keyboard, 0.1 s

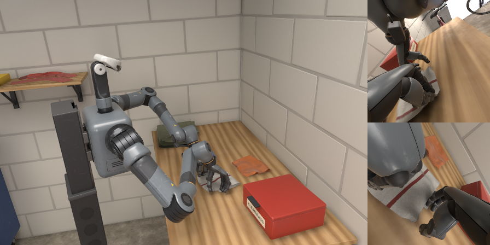R 105 817 1163, -15 95 -28, 90 25 36, 46, tips 17 17 123, 27 81 125, 6 77 124, -15 77 121. L 33 803 1279, 0 100 -1, -55 0 84, 0, tips 15 -37 124, 24 -49 124, 6 -49 124, -13 -47 121. Base. Camera 844, -2 37 93, 100 6 0

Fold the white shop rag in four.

R> a2 s1 x1 index 0 -1 0 L> f1
